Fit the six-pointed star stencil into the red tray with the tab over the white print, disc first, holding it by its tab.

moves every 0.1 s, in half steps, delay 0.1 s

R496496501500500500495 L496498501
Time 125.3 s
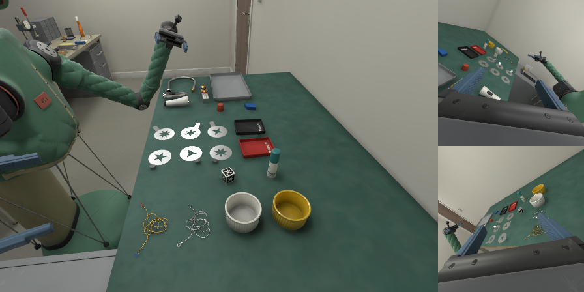C540 R429566304581518555544543421110e261575255 L446562497524509403411462474110e366662564

R502498514496498501500
R510502532489496504494
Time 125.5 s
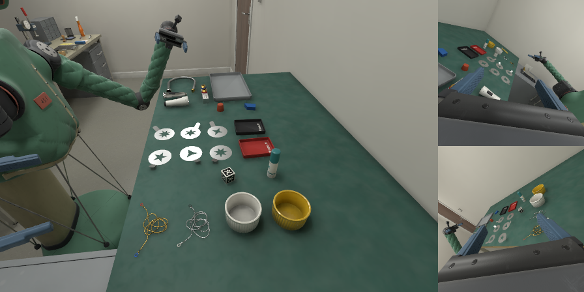C540 R429566304581518555544543421105e261575255 L446562496524509403411462474110e366662564

R520504557481494506500 L499498503
R526508578474490510500e570412468
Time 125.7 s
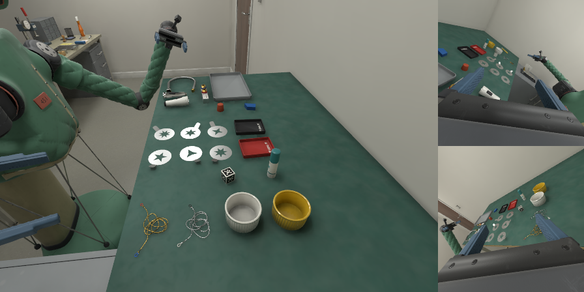C540 R431567308580522556545540420100e263571254 L446562496524509403411462474110e366662564

R530510589470488511496e588432460
R531510593468486510500e610450457
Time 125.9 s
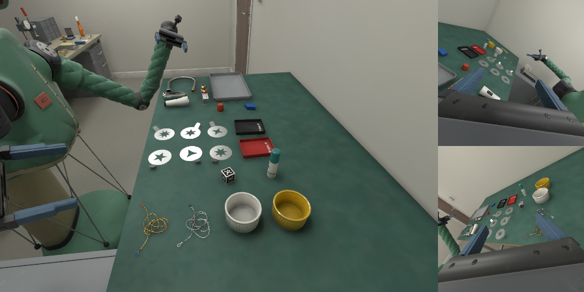C540 R434568317577531556546533418096e269561251 L446562497524509403411462474110e366662564

R530510591468484510495e617446459
R530510589470484511500e626432467
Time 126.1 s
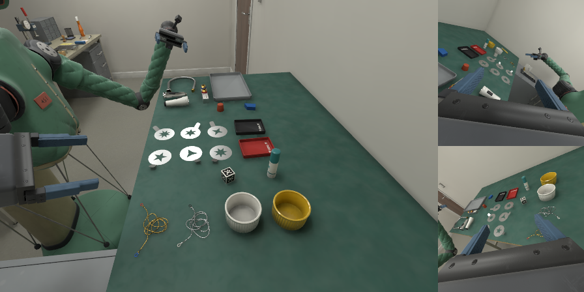C540 R437569326572541556550525417091e279555247 L447562497524509403411462474110e366662564

R531512593470484511496e638428474
R530512595470482511500e652446476
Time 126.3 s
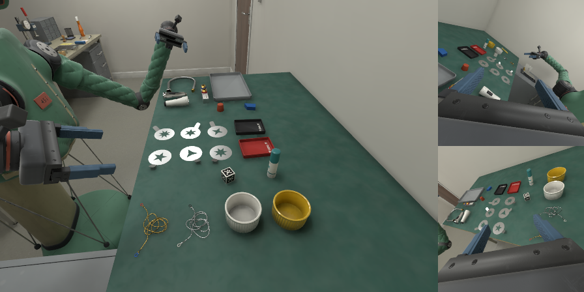C540 R441571336567550555553519417087e291549243 L446562496524509403411462474110e366662564

R531514593471480513495
R529514587473480513500
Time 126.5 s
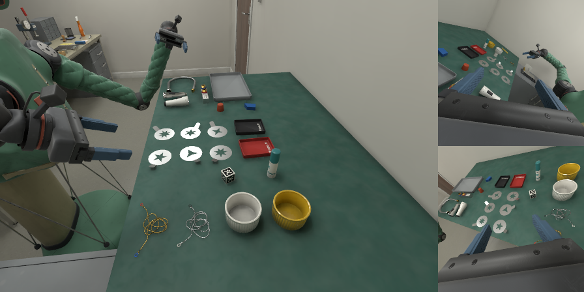C540 R444573346561559553558512420082e306542241 L446562497524509403411462474110e366662565

R527514582474480512495
R522510571480482508500
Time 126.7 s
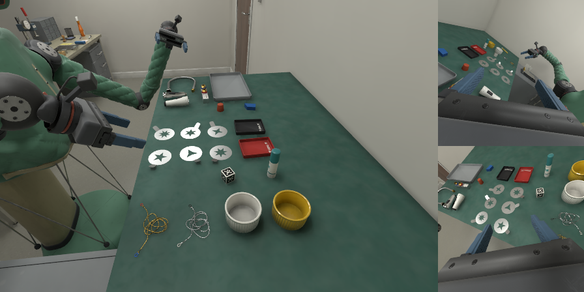C540 R448575355554567551564507423077e324542239 L447562497524509403411462474110e366662565

R518508566481484508500
R517508562483486507496
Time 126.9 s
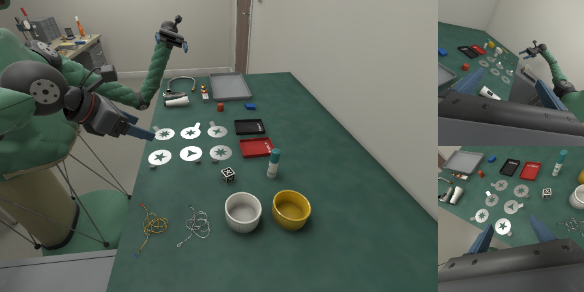C540 R451576362549572549568504427077e340546238 L447562496524509403411462474110e366662564

R515510556486486509500
R514510550486486509500
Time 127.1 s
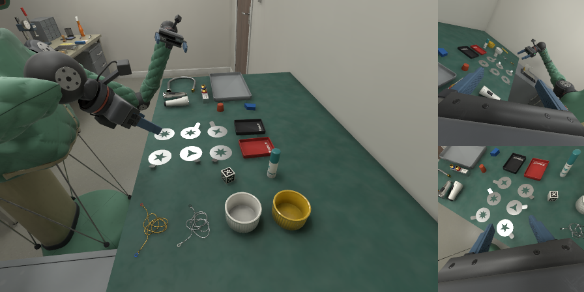C540 R453577368544577547572501430073e356554239 L446562497524509403411462474110e366662565

R515508548486488509495
R517512555486486509500e654612559
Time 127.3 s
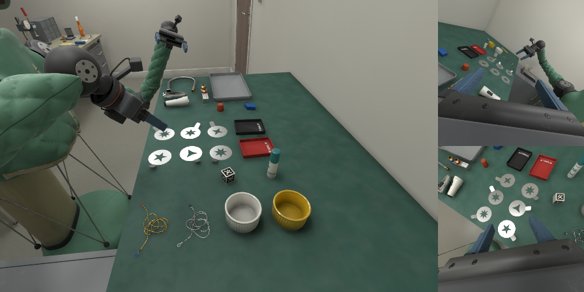C540 R455578373539580545575500434068e370564241 L446562497524509403411462474110e366662565

R520514563484482509500e652594572
R520516571482480510495e653582587
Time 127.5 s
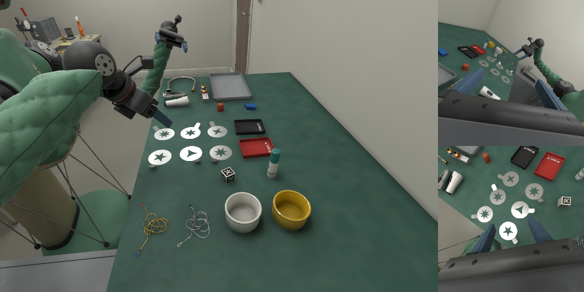C540 R457580378534584543578500438068e385576246 L446562496524509403411462474110e366662565

R521520575481478512500e646570599
R526526582483478514500
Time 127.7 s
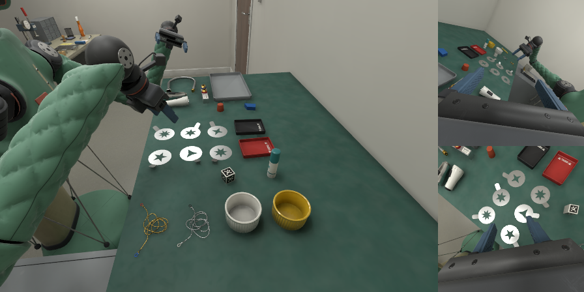C540 R459582386527588540583499444063e400584254 L446562497524509403411462474110e366662565

R531528587488486508500
R535532592
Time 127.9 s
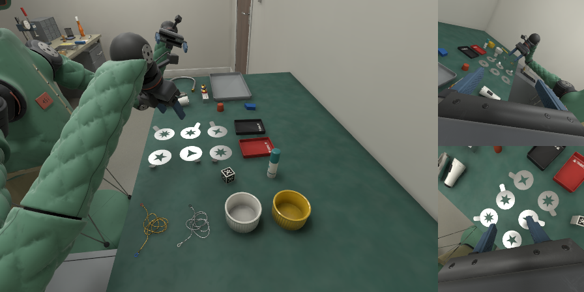C540 R463585394520591537587501451063e415590265 L447562497524509403411462474110e366662565

R535540594
R533546586
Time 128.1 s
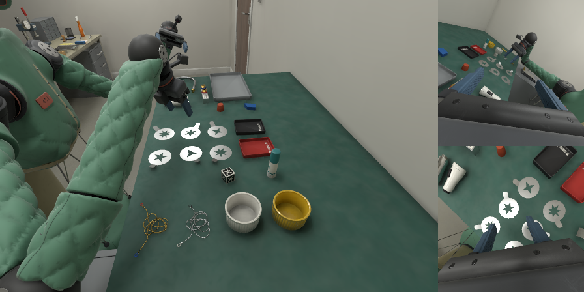C540 R467589404519592535587500452063e425595275 L446562497524509403411462474110e366662565

R529554579
R526558569
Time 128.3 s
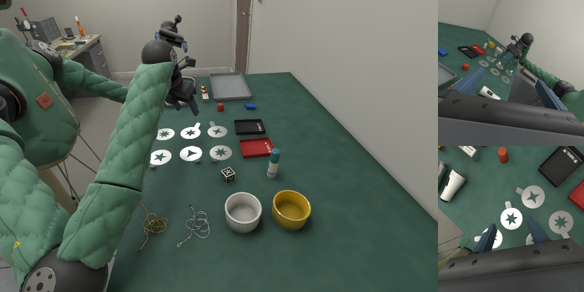C540 R470594412519592535587500451063e432599283 L446562497524509403411462475110e366662565

R501500497500500500500
R503500503
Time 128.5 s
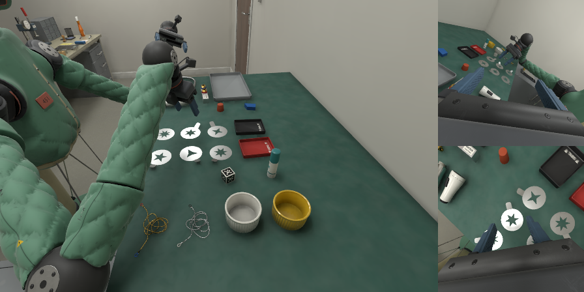C540 R470594412520592535587500451063e432600284 L446562497524509403411462474110e366662565

R501500504
hold
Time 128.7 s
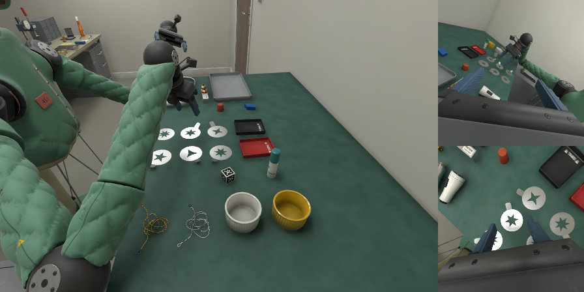C540 R470594413519592535587500451063e432600285 L446562497524509403411463474110e366662565

R498498501
R498498501
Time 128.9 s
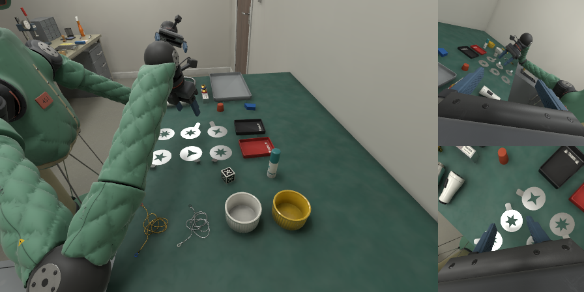C540 R471594413519592535587500451063e432600285 L446562497524509403411462474110e366662565

Re507520515
R498498501e506532519
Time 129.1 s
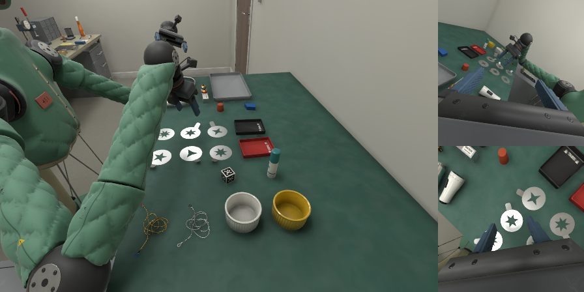C540 R471594413520592535587500451063e432600285 L446562497524509403411462474110e366662565

hold
R500500500e508540525
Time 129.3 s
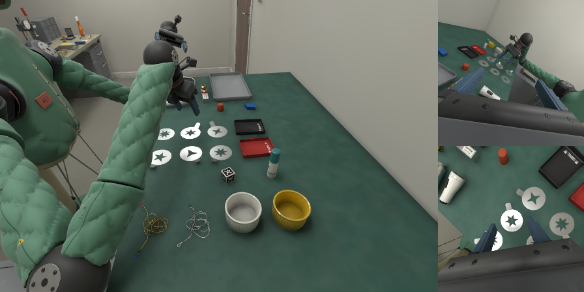C540 R470594413520592535587500451063e432600285 L446563497524509403411462474110e366662565

R497498499500500500500e504504505
hold
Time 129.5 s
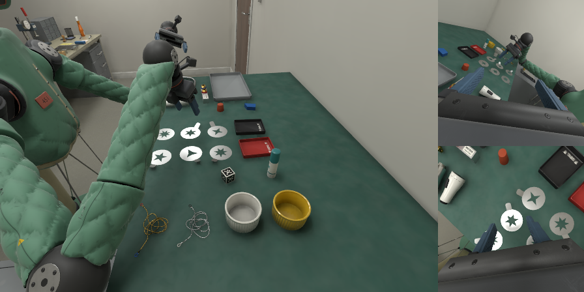C540 R470594413520592535587500451063e432600285 L446563497524509403411462474110e366662565

R500500500e502492499
Re499472490
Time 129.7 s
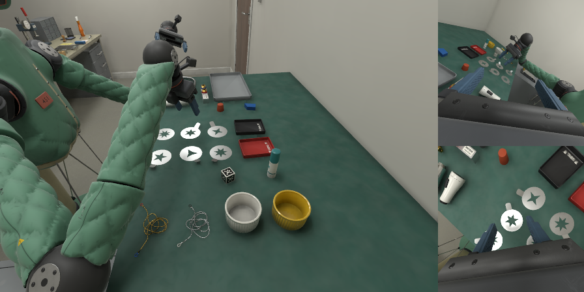C540 R470594413520592535587500451063e432600285 L446562497524509403411462474110e366662565

Re497456484
Re494454481 L494494500
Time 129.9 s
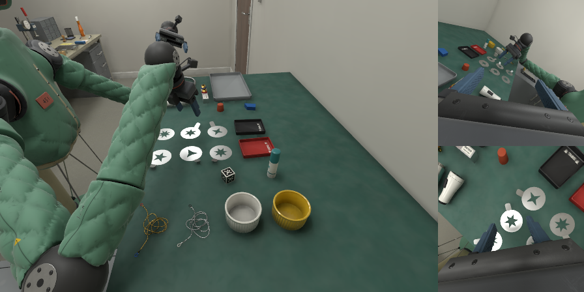C540 R471595413519592535587500451063e432598284 L447563497524509403411462474110e366662565

Re496454487
Re496458489
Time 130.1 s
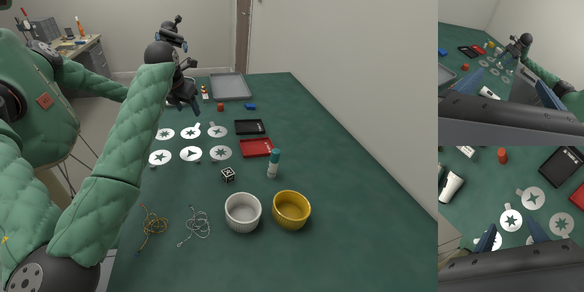C540 R471594412520592535587500451063e431592281 L446562497524509403411462474110e366662565

Re497462490
Re494458487
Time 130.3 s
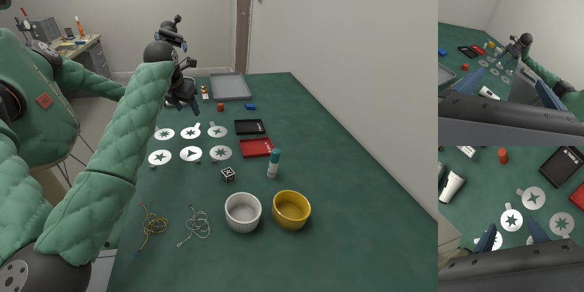C540 R470594412520592535587500451063e430587279 L446562497524509403411462474110e366662565

Re495458489
Re498460492
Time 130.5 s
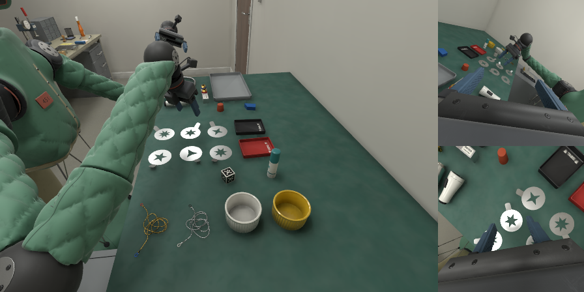C540 R471594412520592535587500451063e430583278 L446562497524509403411462474110e366662565

Re499466496
Re499468496
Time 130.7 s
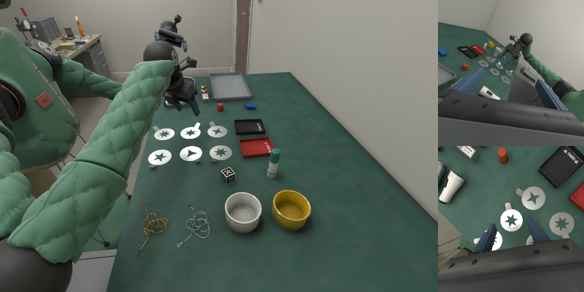C540 R470595412520592535587500451063e429578276 L446562497524509403411463474110e366662565

Re497460497 Le500496494
Re497466497 Le500504494
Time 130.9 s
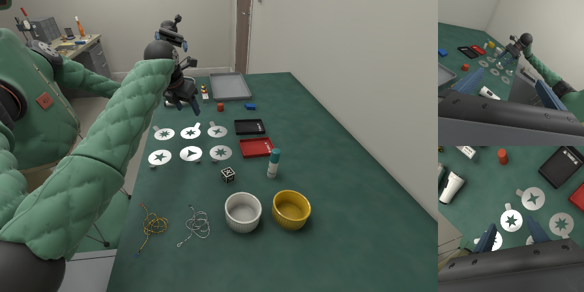C540 R471594413520592535587500451063e428574276 L446562497524509403411462474110e366662565

Re497466497
Re497466499
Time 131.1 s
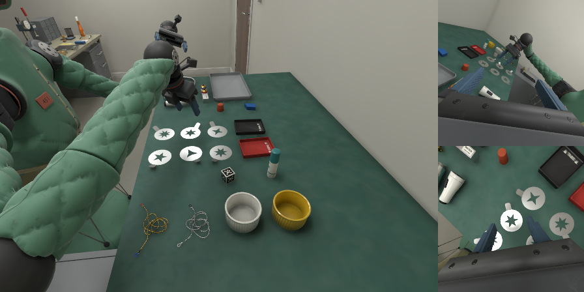C540 R470594412520592535587500451063e427570275 L446562497524509403411462474110e366662565

Re498464501
Re501476502
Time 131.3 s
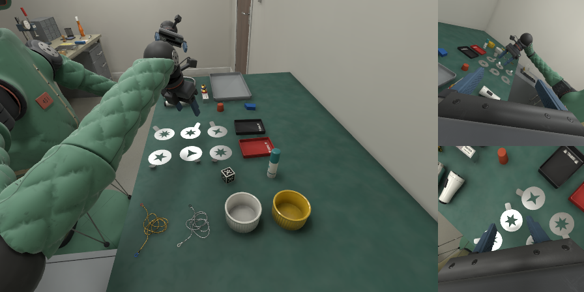C540 R470594412520592535587500451063e426566274 L446562497524509403411462474110e366662565

hold
hold
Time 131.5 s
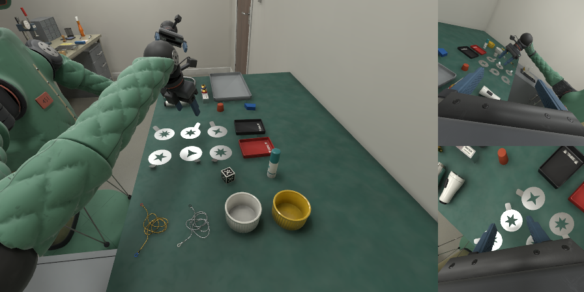C540 R470594412520592535587500451063e426562274 L446562497524509403411462474110e366662565

R498498501 L498498501
hold
hold
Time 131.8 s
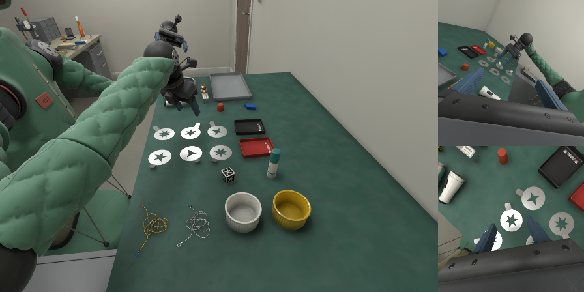C540 R471594412520592535587500451063e425562274 L446562497524509403411462474110e366662564

R502508512
R506522525
R512540540
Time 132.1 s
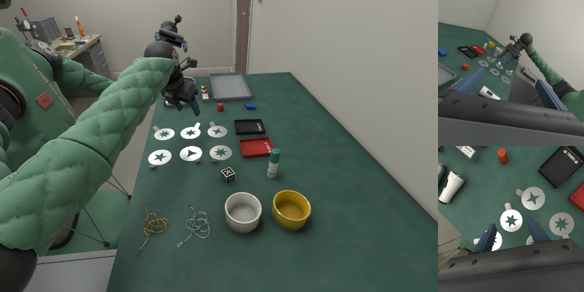C540 R471595413520592535587500451063e426563274 L446562497524509403411462474110e366662564

R516546545e536510535
R514546540e534512535
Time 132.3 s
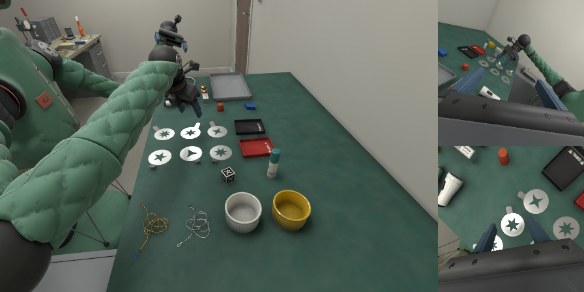C540 R472599417519592535587500451063e429564277 L446562497524509403411462474110e366662564

R509536529501500497500
R502526518
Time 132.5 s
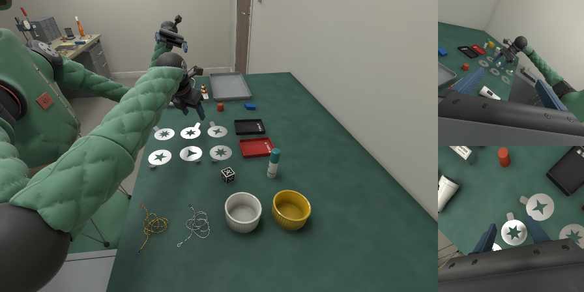C540 R474604421519592535587500451063e432565280 L447562497524509403411462474110e366662564

R499518509
R499506504
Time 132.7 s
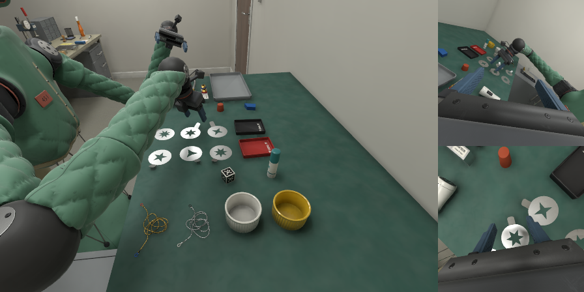C540 R475608423520591535587500451063e434566282 L446562497524509403411462474110e365661564

R501502502
hold
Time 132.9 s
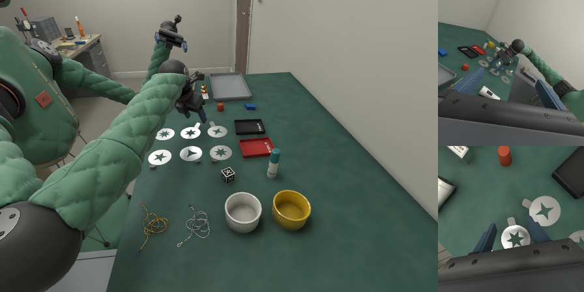C540 R475609424520591535587500451063e434567282 L446562497524509403411462474110e365661564

R498498501
hold
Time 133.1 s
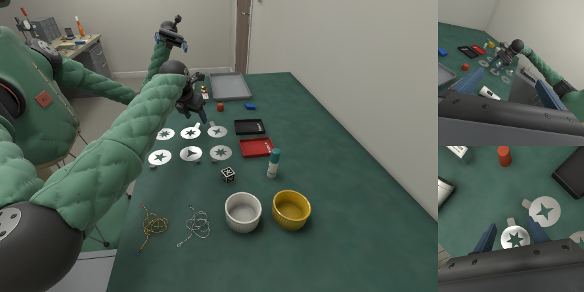C540 R475609424520591536587500451063e434567282 L446562497524509403411462474110e365661564

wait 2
R497496503
R495494504
hold
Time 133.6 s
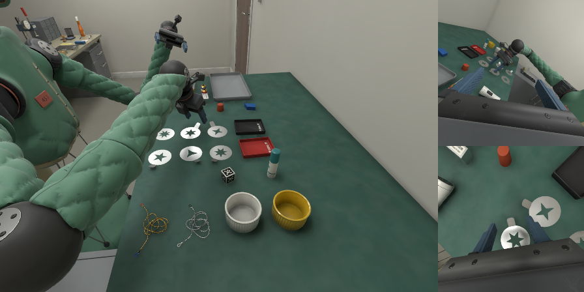C540 R475609424520591536587500451063e434567282 L446562497524509403411462474110e365661564

hold
hold
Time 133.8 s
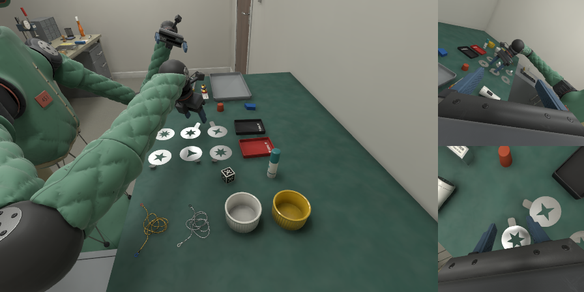C540 R475609424520591536587500451063e434567282 L446562497524509403411462474110e365661564

R499504503500500500481
R497514505500500500468
R498522507
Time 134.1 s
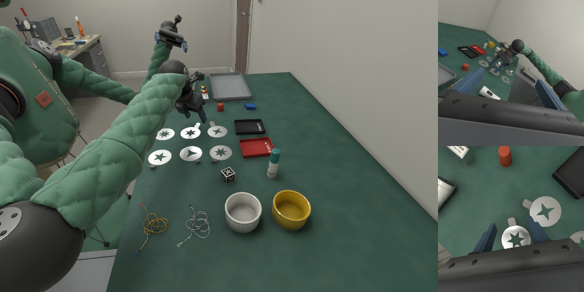C540 R475609424520591536587500451063e434567282 L446562497524509403411462474110e365661564

R498524507
R500520506
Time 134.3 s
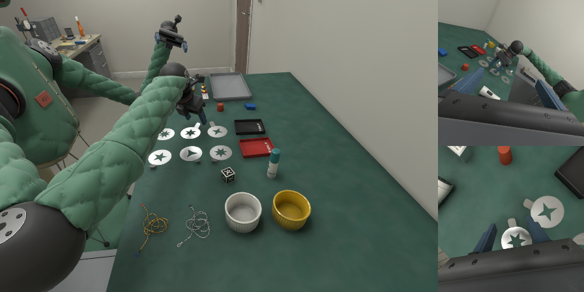C540 R475612425520591536587500451063e435568283 L446562497524509403411462474110e365661564

R499514504
R499508503
